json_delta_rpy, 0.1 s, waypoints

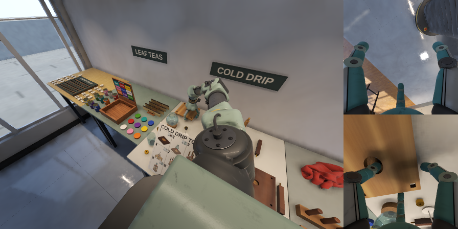R 323 -738 30, 3 -3 -100, -70 71 -4, 96, tips 0 -56 147, 48 28 147, -48 28 147. L 96 538 373, 0 0 -100, 0 -100 0, 142, tips 0 82 147, 71 -41 147, -71 -41 147. Base. Head -57 43. Camera 70 -71 697, 40 -61 -69, -84 -55 0

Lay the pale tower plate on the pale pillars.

{"right": {"position": {"x": 0.1, "y": 0.4, "z": -0.6}, "rotation": {"roll": -0.2, "pitch": -0.2, "yaw": 0.1}, "thumb": {"thumb_x": 0.0, "thumb_y": 2.4, "thumb_z": 0.0}, "index": {"index_x": -1.9, "index_y": -0.9, "index_z": 0.0}, "middle": {"middle_x": 1.3, "middle_y": -0.9, "middle_z": 0.0}}, "left": {"position": {"x": -0.7, "y": -0.6, "z": -0.2}, "rotation": {"roll": -0.1, "pitch": 0.0, "yaw": 0.0}}, "base": {"forward": 0.1, "left": 0.1, "turn_left": 0.0}, "head": {"pan": 0.8, "tilt": 0.1}}
